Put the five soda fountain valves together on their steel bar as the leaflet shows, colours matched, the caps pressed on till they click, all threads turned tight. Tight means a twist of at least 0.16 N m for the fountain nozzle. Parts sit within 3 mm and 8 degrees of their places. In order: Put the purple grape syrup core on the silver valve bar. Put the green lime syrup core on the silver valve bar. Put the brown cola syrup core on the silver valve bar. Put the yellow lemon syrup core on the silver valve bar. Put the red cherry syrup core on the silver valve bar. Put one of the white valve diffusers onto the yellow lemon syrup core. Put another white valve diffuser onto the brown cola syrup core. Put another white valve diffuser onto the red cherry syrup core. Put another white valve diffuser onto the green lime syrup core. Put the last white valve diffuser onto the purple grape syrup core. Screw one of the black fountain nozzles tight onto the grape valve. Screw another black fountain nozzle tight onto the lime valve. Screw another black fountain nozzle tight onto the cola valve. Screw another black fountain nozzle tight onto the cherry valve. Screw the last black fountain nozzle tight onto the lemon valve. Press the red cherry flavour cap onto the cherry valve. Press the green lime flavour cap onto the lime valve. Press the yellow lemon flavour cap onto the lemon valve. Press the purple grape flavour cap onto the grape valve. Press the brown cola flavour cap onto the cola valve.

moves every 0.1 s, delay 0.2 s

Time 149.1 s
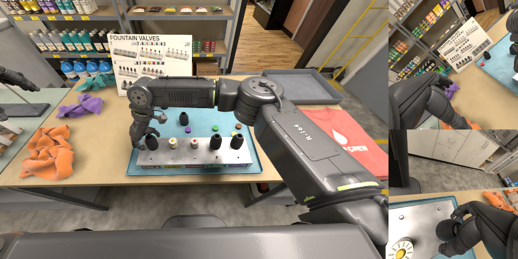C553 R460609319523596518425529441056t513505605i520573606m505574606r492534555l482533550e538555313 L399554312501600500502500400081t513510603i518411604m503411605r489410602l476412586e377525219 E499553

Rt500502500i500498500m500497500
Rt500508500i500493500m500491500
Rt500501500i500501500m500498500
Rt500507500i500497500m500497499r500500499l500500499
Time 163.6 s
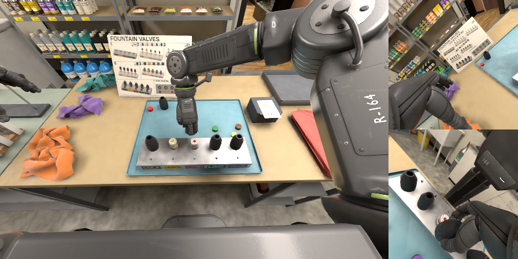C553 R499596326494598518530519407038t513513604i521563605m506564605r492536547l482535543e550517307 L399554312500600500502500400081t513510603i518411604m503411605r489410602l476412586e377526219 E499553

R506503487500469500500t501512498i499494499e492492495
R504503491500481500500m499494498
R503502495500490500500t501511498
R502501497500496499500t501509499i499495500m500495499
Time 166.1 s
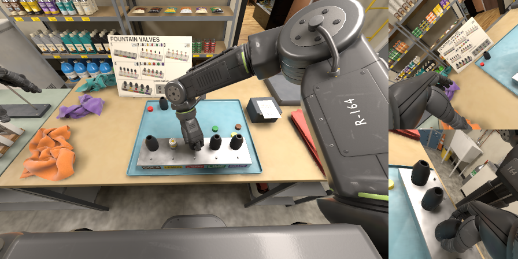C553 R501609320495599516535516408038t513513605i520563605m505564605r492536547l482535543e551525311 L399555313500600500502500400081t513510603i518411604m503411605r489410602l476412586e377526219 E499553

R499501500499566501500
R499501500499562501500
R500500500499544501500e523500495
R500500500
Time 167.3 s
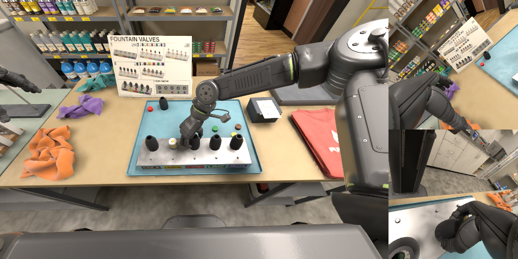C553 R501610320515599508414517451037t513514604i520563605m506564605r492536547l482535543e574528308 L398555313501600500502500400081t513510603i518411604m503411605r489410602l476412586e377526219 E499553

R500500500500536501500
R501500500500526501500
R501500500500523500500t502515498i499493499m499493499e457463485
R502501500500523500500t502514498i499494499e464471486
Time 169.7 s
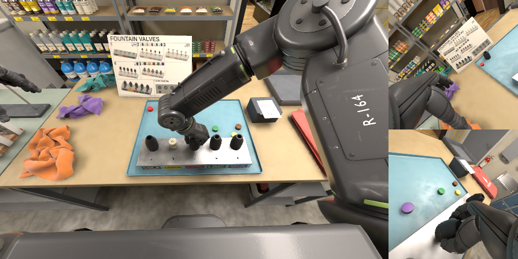C553 R501610320485599496595516528038t514513604i521563605m505564605r492536547l482535543e544518307 L399555312500600500502500400081t513510603i518411604m503411605r489410602l476412586e377526218 E499553

Rt500499500i500501500m501500500
Rt500499500m500501500
R501499499500494501500t500498500i500502500m500502500
R500499500499475502500t499498500i500502500m500503500e506492497
R500499501498453504500t499494500i500507500m500507500r500500501l500500501
R500499501497439504500i499508500m500507500r500498503l500499503
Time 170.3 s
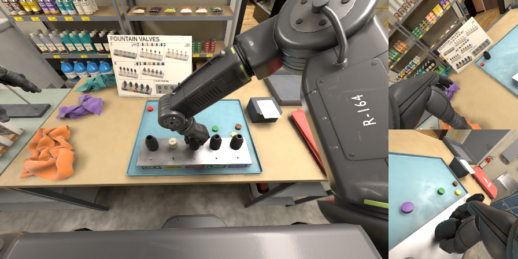C553 R501610320485599495594516529042t514511605i521565605m506565605r492536547l482535543e544518307 L399554312500600500502500400081t513510603i518411604m503411605r489410602l476412586e377526219 E499553

R500498500496434504500r500497504l500498505e541505504
R499498500495433503500t499499500r500500504l500499503e552520508
R499498500495433503500r500500503
R499499500494433502500l500500501
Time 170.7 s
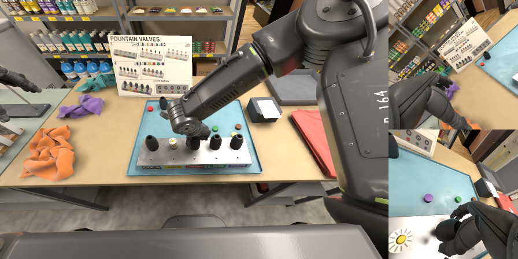C553 R501610321488598482557522579054t513506605i520573606m506573605r492534550l482534546e552515307 L399554313501600500502500400081t513510603i518411604m503411605r489410602l476412586e377526219 E499553

R499499500495432501500r500500502
R498499499497432500500r500500502l500500501
R498499498499432500500l501500501e521509499
R499499498500433501500r500500501l501500501
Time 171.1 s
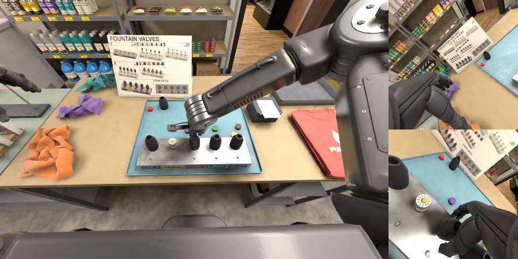C553 R501609320510595472471530591055t513505605i520573605m506573605r492534554l482533548e570522307 L398554313501600500502500400081t513510603i518411604m503411605r489410602l476412586e377526219 E499553

R500499498500433501500l501499502
R500499498500433501500r500499501l500500501
R500499497500433501500l500500501
R501500497500433501500e502529507
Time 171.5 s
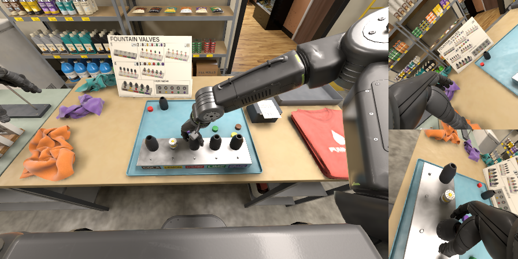C553 R501610320528595488414531540055t513506605i520573605m506573605r492534555l482533549e576527308 L398555313501600500502500400081t513510603i518411604m503411605r489410602l476412586e377526219 E499553

R501500497499433501500
R501499497499433501500e490525508
R502499497500432501500e484519508
R503500497500432500500e480510507
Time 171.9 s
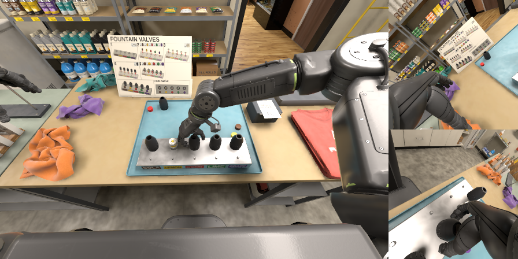C553 R501610320528595511412530465055t513506605i520573605m506573605r492533556l482533550e576537310 L398555313500600500502500400081t513510603i518411604m503411605r489410602l476412586e377526219 E499553

R503500498500432500500e475499506
R502500498500432500500e469481503
R503499499501433500500e466470500
R503499499501433500500e466473499
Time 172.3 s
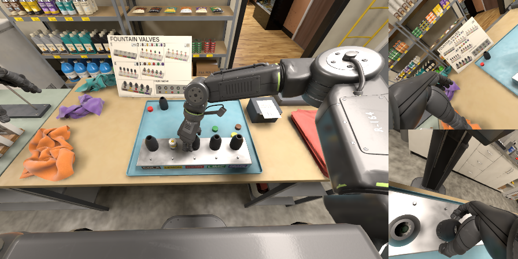C553 R501610320513596526457529414055t513506605i520573605m506573605r492533556l482533550e571539312 L398555312500600500502500400081t513510603i518411604m503411605r489410602l476412586e377526219 E499553

R504499500500438500500e471479498
R503499500500458499500e481487498
hold
hold
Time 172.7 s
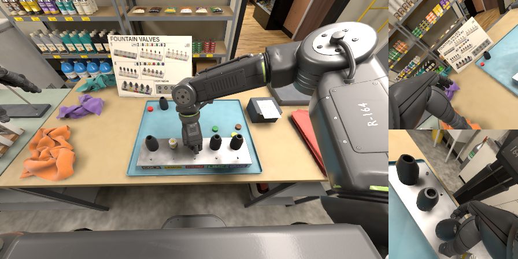C553 R501609320487596527540530413055t513506605i520573605m506573605r492533556l482533550e559529312 L399555312500600500502500400081t513510603i518411604m503411605r489410602l476412586e377526219 E499553

R501500500500499500500
hold
hold
Rt500503500i500497500m499497500
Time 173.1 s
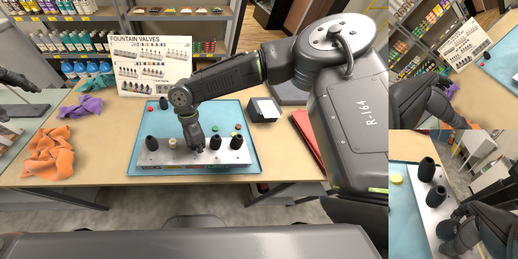C553 R501609320485596525548529418055t513506605i520573605m506573605r492533556l482533550e558529312 L399554313500600500502500400081t513510603i518411604m503411605r489410602l476412586e377526219 E499553

Rt500508500i500492500m499491500
Rt500502500i500499500m500499500
Rt500510499i500496500m500496499r500501499l500500499
Rt500503500i500496500m500495500r500501500l500500501
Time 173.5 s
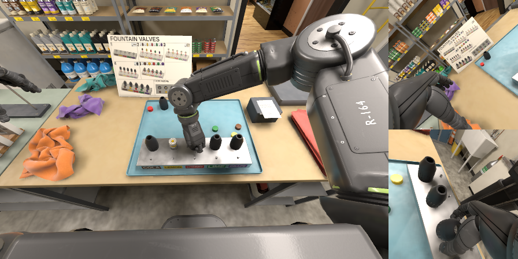C553 R501609320485596525548529418046t513510605i520568606m505568605r492533556l482533550e558529312 L399554312500600500502500400081t513510603i518411604m503411605r489410602l476412586e377526219 E499553

R501499499500504500500t500504500m500495500l500500501
R500499498501522500500i500499500m500499500
R499500499501543500500t501513498i499496499m500496499r500500498l500500498e508498499
R499500499500558500500t502521496i499491499m500492498e512496498
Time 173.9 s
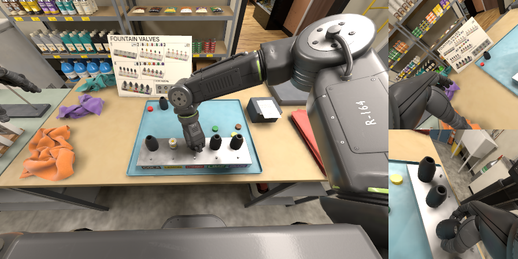C553 R501609320486596526546529416042t512512605i520567606m505566606r492534556l482533550e558529312 L398554312500600500502500400081t513510603i518411604m503411605r489410602l476412586e377526219 E499553

R499500499500564501500t503523494i499489498m500490497r500500497l501500498e514491496
R499499499500565501500t503523494i499487498m500488497l501500498
R499499500500566501500r500500498
R499499500500565500500r500500498l500500498
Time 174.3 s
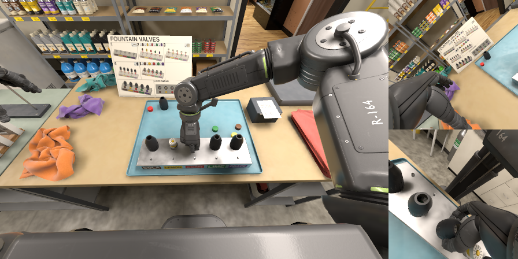C553 R501610320503595530492530405039t512515604i520566605m505566605r492534553l482533548e561527311 L399555312501600500502500400081t513510603i518411604m503411605r489410602l476412586e377526218 E499553

R500499500500565500500r500500498l500500498e512487493
R500499501501565500500e510482491
R500499501501566500500t504521495i498489498m499489497r500500498l500500498e507483491
R501499501501565500500t504519496i498490499m499489498r500500498e504484492
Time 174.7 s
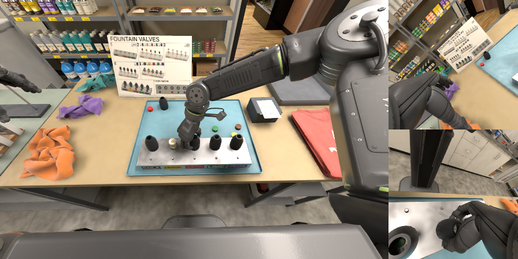C553 R501610320524595518426530439039t512515604i520566605m505566605r492534551l482533546e566523308 L398555312500600500502500400081t513510603i518411604m503411605r489410602l476412586e377526218 E499553

R501499501500565500500m500490498r500500498l500501498e502487494
R501500501500565500500t503518496i499490499r499501498e503494497
R501500500500565500500e507507502
R502500500501565500500l500501499e505512504
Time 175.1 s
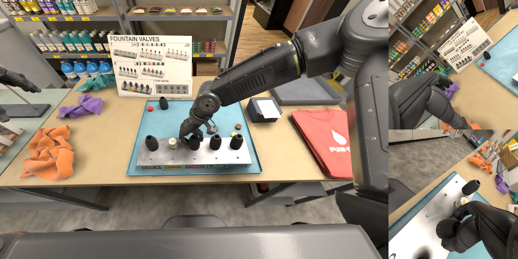C553 R501610320530595493407530521039t513515604i520567605m505566605r492534548l482534544e569517306 L398555312501600500502500400081t513510603i518411604m503411605r489410602l476412586e377526219 E499553

R502499501501566500500r500501499
R503499500501566499500
R502499500501565499500e479497503
R503500500500565499500
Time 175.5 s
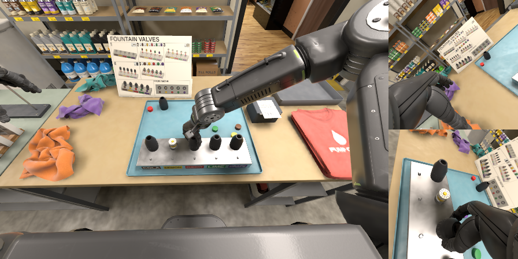C553 R501610320518595476442530576039t513515604i520566605m505566605r491535547l482535543e570520306 L398555312500600500502500400081t513510603i518411604m503411605r489410602l476412586e377526218 E499553

R503500499500565499500
R503499499500566499500
R503499498500563499500
R502499498500550499500
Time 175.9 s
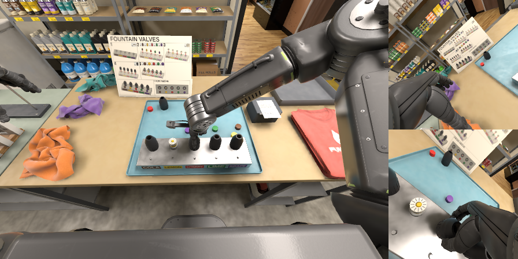C553 R501610321492595471523530593039t512514604i520566605m505566605r492536547l482535542e562520308 L398555313500600500502500400081t513510603i518411604m503411605r489410602l476412586e377526219 E499553

R502499498499535499500
R502499499499519499500t509517497i498492499m499490498
Ri498493499
R502499498t509516497i498494499m498491498
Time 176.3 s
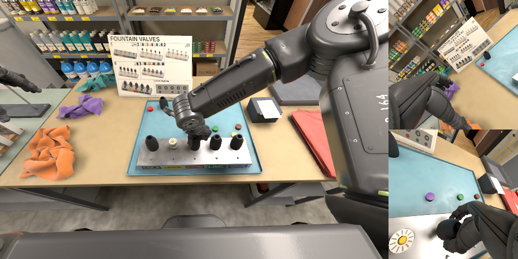C553 R501610320478596480570529565039t509514604i521565606m506567605r492536547l482535542e558521309 L399555312501600500502500400081t513510603i518411604m503411605r489410602l476412586e377526218 E499553

hold
Rt508515497
R502499498499502500500t508518497i498493499m499490498
R502499498499509500500t508519496i498492498
R502499498499517500500t508520496m499489497
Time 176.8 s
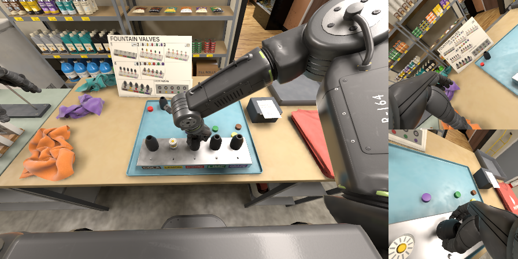C553 R501610321478596481572529562039t511514604i521565605m505566605r492536547l482535542e557521309 L399555312500600500502500400081t513510603i518411604m503411605r489410602l476412586e377526219 E499553

R502499498500518500500i498492499e493499500
R502499498500514500500t508521495i498491499e492494498
hold
R502500498499504500500
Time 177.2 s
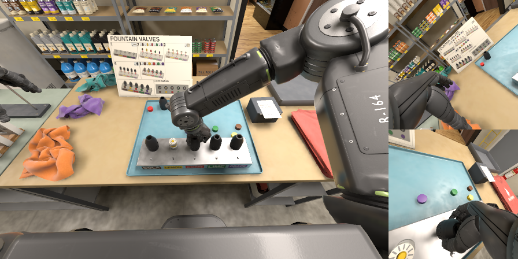C553 R501610320475596485582529550038t511515604i521565605m505566605r492536547l482535542e555521309 L399555312500600500502500400081t513510603i518411604m503411605r489410602l476412586e377526218 E499553

Rt510520496
Rt511519496
Ri496492499m500490498
R501499499499502501500t510517497m500492499
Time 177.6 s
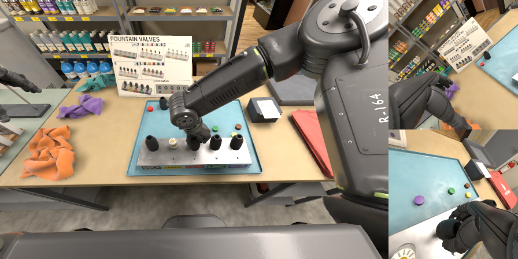C553 R501610320475596486584529546038t511515604i522565605m505566605r492536547l482535542e555520309 L399555312500600500502500400081t513510603i518411604m503411605r489410602l476412586e377526219 E499553

R501499500500510501500i497492499
R500500500500517501500e493497499
R500500500500518500500t509517497e490493497
R500499500499514500500e490492496
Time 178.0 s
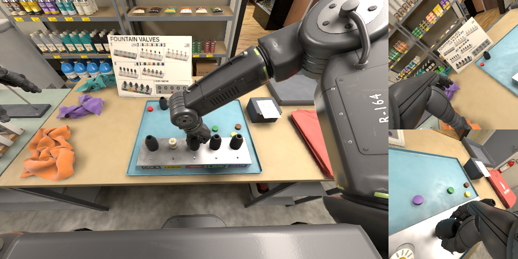C553 R501610320474596487585529544039t512514605i520566605m505565605r492536547l482535542e555520309 L398555313500600500502500400081t513510603i518411604m503411605r489410602l476412586e377526219 E499553

hold
hold
R501500500500502501500
R501500500500502501500
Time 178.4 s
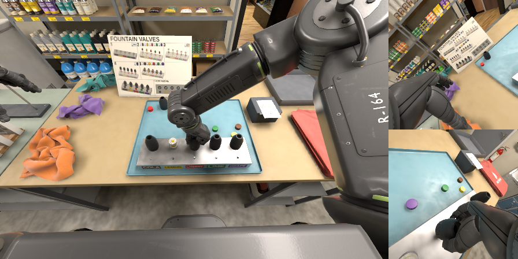C553 R501610320472596491591529529039t510514604i519566605m505565605r492536547l482535542e552518308 L398554313500600500502500400081t513510603i518411604m503411605r489410602l476412586e377526219 E499553

hold
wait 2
L501501500500500499500
L499505503501500497500e496510503
L498511508502500494500e493518507
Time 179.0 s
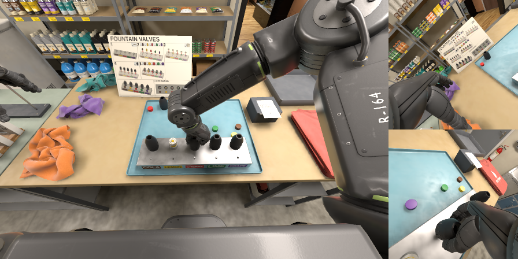C553 R501610320472596492591529528039t510514604i519566605m505565605r492536547l482535542e552518308 L398554313501600500502500400081t513510603i518411604m503411605r489410602l476412586e377526219 E499553

L499518514502501491500e489530513
L504525521502502489500e488537523
L513529529502505489500e488541533
L524531537501508490500e489541544
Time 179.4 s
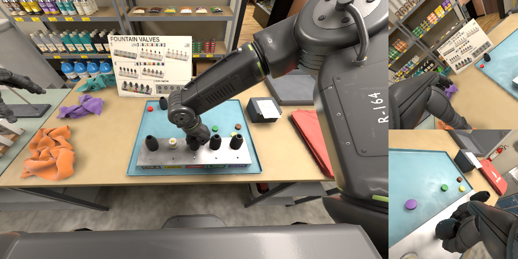C553 R501610320472596492591529528039t510514604i519566605m505565605r492536547l482535542e551518308 L398559316509600502502502400081t513510603i518411604m503411605r489410602l476412586e374535223 E499553

L535529543501511493500e494535553
L544526546501513497500e500526560
Re499500500 L550520545501514502500e505512562
Re499500500 L550514541501514507500e510499560
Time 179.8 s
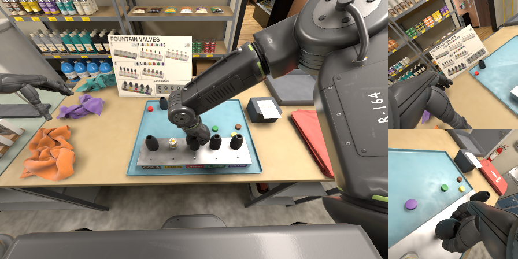C553 R501610320472596492591529528039t510514604i519566605m505565605r492536547l482535542e552518308 L407570330521598501491503400081t513510603i518411604m503410605r489410602l476412586e371548241 E499553

L546507536501513511500e514486556
L539503531502511513500e515479548
L529500523502508513500e514478536
L519498516502506511500e511483525
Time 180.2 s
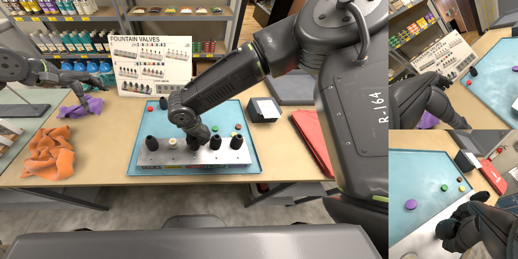C553 R501610320472596492591529528039t510514605i519565605m505565605r492536547l482535542e551517307 L423575344513599498475501403081t513510603i518411604m503410605r489410602l476412586e375546260 E499553

L511498509502504507500e508490516
L505498504501502504500e504496508
L502499501e501498502
Rt511516497i499493499m499493498
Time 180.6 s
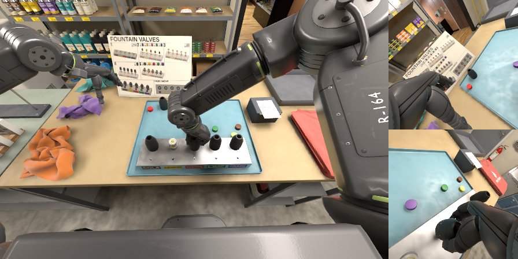C553 R501610320472596492591529528039t510514605i519565605m505565605r492536547l482535542e551517307 L429575349501600499468500405081t513510603i518411604m503410605r489410602l476412586e378541266 E499553

hold
hold
Rt511517497i498492499
Rt511518496
L502498499
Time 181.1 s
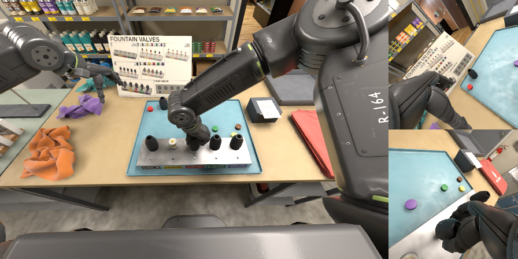C553 R501610320472596492591529528039t510514604i520565605m504565605r492536547l482535542e551517307 L429575350500600500467500405081t513510603i518411604m503410605r489410602l476412586e378541267 E499553

hold
Rt512519496i498491499m500492498
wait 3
Li501500500r500507501l500501501
Lm501500500r500532497l501517506
Li502500500m502500500r501553476l505543499
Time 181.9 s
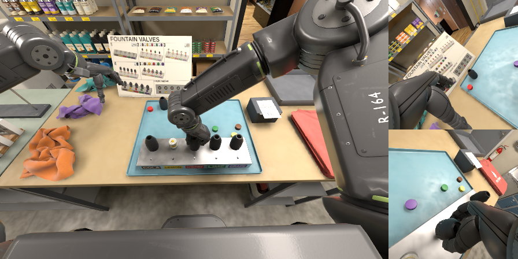C553 R501610320472596492591529528039t510514604i519565605m505565605r492536547l482535542e551517307 L429575350500600500467500405081t513510603i518411604m503410605r489410602l476412586e378541267 E499553

Lr502545460l506552476
Lr501521460l504533460
Ll501510468
Lr500500494
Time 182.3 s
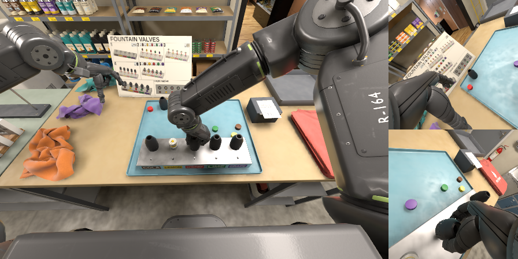C553 R501610320472596492591529528039t510514604i519565605m505565605r492536547l482535542e551517307 L429575350500600500467500405081t513510603i520411604m505411605r491467565l482468565e378541267 E499553

Lr500500498
Rt506510499i499495499m500496499 L505499504500499500500t500495501i500508501m500506500r500499498l500500498
Rt500501500i500499500m500499500 L513499512499496500500t500489501m500511500
Rt500499500i500501500m500501500 L523499525497493501500t500492501i500506500m500505500
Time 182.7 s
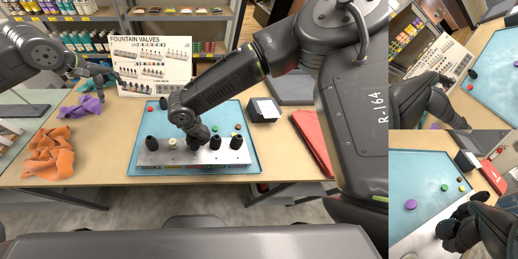C553 R501610320472596492591529528039t510514604i519566605m505565605r492536547l482535542e551517307 L430575350500600500468500405081t513509604i520414605m505412605r491467557l482467551e379541268 E499553

Rt501498500i500502500m500501500 L533500537495490501500t500495500i500504500m500505500
R501497499t502498500i500502500m500502500 L541500547494487502500t500495501
R501491499t502498500i500503500m500503500 L547499554493485502500t500486501i500507501m500508500r500500498l501500498e557484561
R501481499t502491500i500508500m500509500r500500502l500499503 L550503556493484502500t500498500i500501500m500501500r501500500l501500500
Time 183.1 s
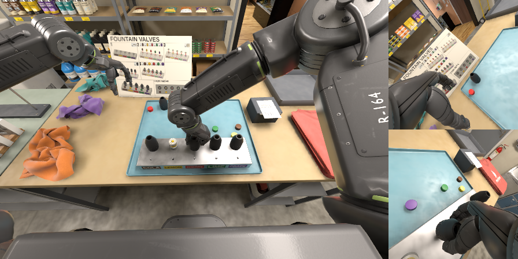C553 R501610320472596492592529527043t509511604i520567605m505567605r492536547l482535542e551517307 L438575359499600495476495403067t513500605i520421605m505420605r491466556l482467550e384538277 E499553

R502469499500499500500t502489500i500510500m500511500r500499503e504479489 L550509556493484501500t500504499i500499500
R509457501500493499500i500507500m501508500r500498506l500499505e510469482 L543525548495486501500r500500501l500500501
R520449506501483497500t501496500l500499503e522464477 L532544534497490501500
R535454512502470496500t501499500r500500503e534464472 L519558520499494500500
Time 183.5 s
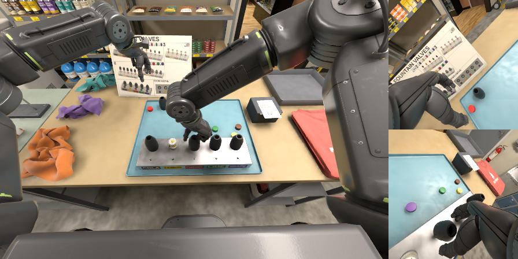C553 R501603320472596491591530528062t511502605i520577606m505577605r492535549l482534545e552514305 L454577378500599484495484401062t513497605i520423606m505422605r492466555l482467550e406534298 E499553

R550469517504457494500r500500502l501500501e548474474 L509563508
R560484520505448494500r500500502l501500501e564491478 L503556502
R564494521507444494500l501500501e579509480 L501544499
R565498521508443495500r500500501l500500501e595534478 L501529499
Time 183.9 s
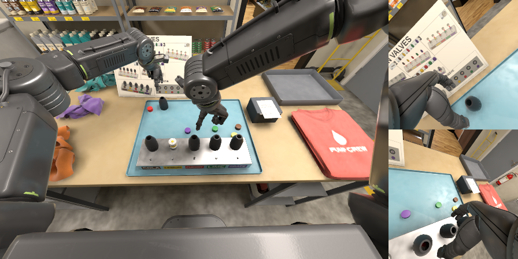C553 R518588326483597484569523568066t512500604i520578606m506578605r492534554l482533548e570501294 L461599386501598482502482402065t513500604i520422606m505422605r492466556l482467550e420544307 E499553

R565500520509443496500r500500501l500500501e606560471 L500516499
R566500520510443498500l500500501e604579459
R567500521510444499500e589581447
R563501519509449500500e564568446
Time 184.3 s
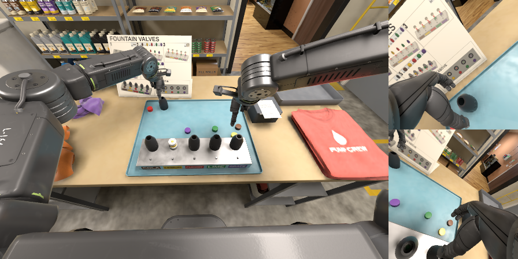C553 R540587333498599487508513599066t512500604i520578606m506578605r492534555l482533549e605517283 L460607386501598482502482402065t513500604i520422606m505422605r492466556l482467550e420548307 E499553

R554501516508457501500e539546455
R541500512507467502500 L499500499
R528499509505476502500
R518499506504484501500
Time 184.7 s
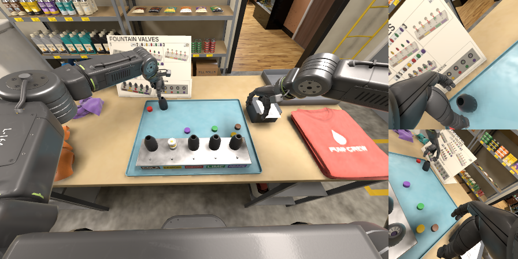C553 R558588339501600496459504591066t512500604i520578606m506578605r492534556l482533550e620534270 L460607386501598482502482402065t513500604i520422606m505422605r492466556l482467550e419548307 E499553

R509499503502492500500
hold
hold
hold
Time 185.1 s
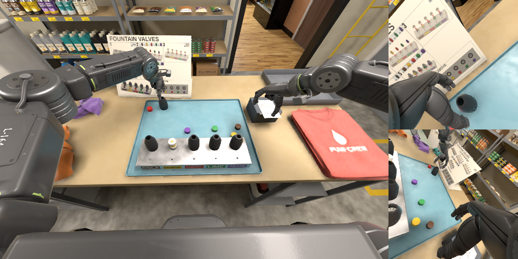C553 R565588342500600500443500582066t512500604i520578606m506578605r492534556l482533550e624539264 L460607386501598482502482402065t513500604i520422606m505422605r492466556l482467550e420548307 E499553

hold
hold
R498499498 L498499498
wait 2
R498499499
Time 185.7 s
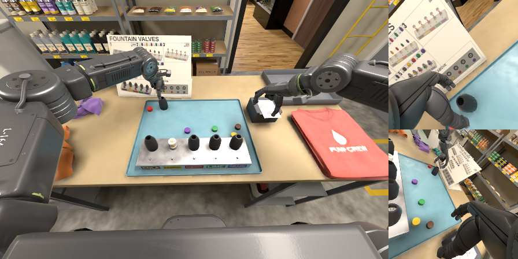C553 R565588342500600500443500582066t512500604i520578606m506578605r492534556l482533550e624539264 L460607386501598482502482402065t513500604i520422606m505422605r492466556l482467550e420548307 E499553

hold
hold
hold
L499511499t500494500i500504500m500505500
L498522499
